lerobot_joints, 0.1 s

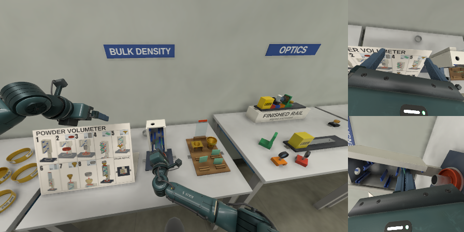R joints 31 1 -70 76 -63 -57 -21, 556 81 139, 99 14 1, 6 -41 -91, 1. L joints 52 70 -34 121 60 -80 -141, 507 336 344, 70 0 -72, -2 -100 -1, 106. Torso joints 377. Base. Camera 118 0 606, 84 0 -54, 0 -100 0
{"right_j1.pos": 31.1, "right_j2.pos": 1.0, "right_j3.pos": -69.9, "right_j4.pos": 75.9, "right_j5.pos": -62.8, "right_j6.pos": -57.1, "right_j7.pos": -20.8, "right_grip.pos": 1, "left_j1.pos": 52.2, "left_j2.pos": 69.8, "left_j3.pos": -33.6, "left_j4.pos": 120.9, "left_j5.pos": 59.8, "left_j6.pos": -80.2, "left_j7.pos": -140.5, "left_grip.pos": 97, "t1.pos": 377.2, "forward.pos": 0.0, "left.pos": 0.0, "turn_left.pos": 0.0}

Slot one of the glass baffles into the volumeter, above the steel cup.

{"right_j1.pos": 31.1, "right_j2.pos": 1.2, "right_j3.pos": -69.9, "right_j4.pos": 76.1, "right_j5.pos": -62.8, "right_j6.pos": -57.1, "right_j7.pos": -20.8, "right_grip.pos": 11, "left_j1.pos": 52.2, "left_j2.pos": 69.8, "left_j3.pos": -33.6, "left_j4.pos": 120.9, "left_j5.pos": 59.8, "left_j6.pos": -80.2, "left_j7.pos": -140.5, "left_grip.pos": 97, "t1.pos": 377.2, "forward.pos": 0.0, "left.pos": 0.2, "turn_left.pos": 0.0}
